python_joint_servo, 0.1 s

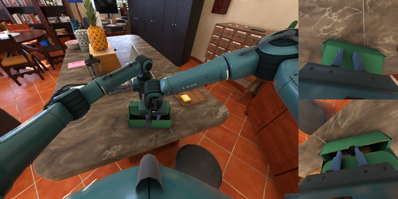R joints 103 13 -118 103 -98 63 93, 448 -17 79, 25 -1 -97, 2 100 -1, 40. L joints 73 5 -68 59 64 -96 49, 565 23 89, 3 0 -100, 0 -100 0, 30. Torso joints 496. Base. Head 0 43. Camera 113 0 509, 73 0 -68, 0 -100 0
right.servo_j([1.806, 0.224, -2.059, 1.791, -1.704, 1.107, 1.615])
right.gripper.move(0.040)
left.servo_j([1.272, 0.085, -1.192, 1.028, 1.109, -1.684, 0.853])
left.gripper.move(0.030)
torso.move(0.496)
base.move(0.000, 0.000, 0.000)
head.move(-0.001, 0.752)

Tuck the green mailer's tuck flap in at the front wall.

right.servo_j([1.805, 0.224, -2.059, 1.784, -1.709, 1.104, 1.614])
left.servo_j([1.270, 0.139, -1.205, 1.172, 1.150, -1.723, 0.941])
head.move(0.001, 0.751)
